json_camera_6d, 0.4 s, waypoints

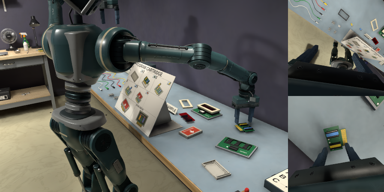R 471 114 1197, 4 94 35, -99 9 -13, 56. L -195 -428 1460, 5 94 35, 75 20 -63, 110. Base. Camera 585, -5 -94 -35
{"right": {"position": [0.471, 0.114, 1.197], "rotation": [0.157, 0.343, -0.926, -0.987, 0.091, -0.134], "gripper": 0.056}, "left": {"position": [-0.195, -0.428, 1.460], "rotation": [0.655, -0.293, 0.697, 0.755, 0.197, -0.626], "gripper": 0.110}, "base": [0.000, 0.000, 0.000]}

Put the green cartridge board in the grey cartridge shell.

{"right": {"position": [0.474, 0.124, 1.200], "rotation": [0.158, 0.342, -0.926, -0.987, 0.091, -0.135], "gripper": 0.056}, "left": {"position": [-0.195, -0.428, 1.460], "rotation": [0.654, -0.294, 0.697, 0.755, 0.197, -0.626], "gripper": 0.110}, "base": [0.000, 0.000, 0.000]}
